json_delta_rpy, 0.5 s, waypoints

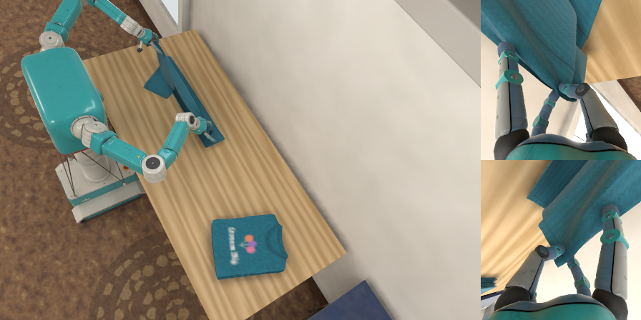R 564 -373 177, 61 1 -79, 79 0 61, 0, tips 0 -1 121, 79 0 121, 0 13 123, -75 0 122. L 556 241 202, 61 -1 -79, -79 0 -61, 1, tips 0 5 122, 84 0 118, 0 -10 123, -75 0 121. Base. Camera 10 -1159 1691, 36 32 -88, 85 -50 16

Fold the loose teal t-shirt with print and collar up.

{"right": {"position": {"x": -14.3, "y": -1.2, "z": -13.3}, "rotation": {"roll": 0.3, "pitch": 0.4, "yaw": 0.0}, "thumb": {"thumb_x": 0.0, "thumb_y": 23.2, "thumb_z": -19.3}, "index": {"index_x": -0.3, "index_y": 0.0, "index_z": 0.2}, "middle": {"middle_x": 0.0, "middle_y": -35.3, "middle_z": -28.7}, "ring": {"ring_x": 0.3, "ring_y": 0.0, "ring_z": 0.2}}, "left": {"position": {"x": -14.1, "y": -0.2, "z": -13.3}, "rotation": {"roll": -0.4, "pitch": 0.4, "yaw": 0.0}, "grip": 0.00, "thumb": {"thumb_x": 0.0, "thumb_y": -24.1, "thumb_z": -19.4}, "index": {"index_x": 0.9, "index_y": 0.0, "index_z": -0.3}, "middle": {"middle_x": 0.0, "middle_y": 35.5, "middle_z": -30.5}, "ring": {"ring_x": 0.3, "ring_y": 0.0, "ring_z": 0.1}}, "base": {"forward": -0.1, "left": 0.0, "turn_left": 0.0}}
